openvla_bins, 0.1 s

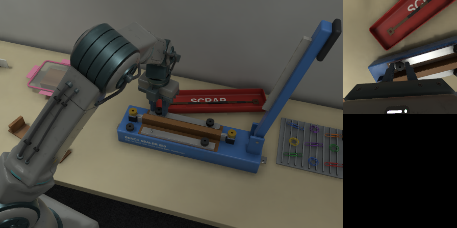R -37 -15 1172, -1 66 75, 88 36 -31, 30. Base. Camera 951, 2 -66 -75

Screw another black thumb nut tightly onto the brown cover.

128 128 128 128 128 128 0 128 128 128
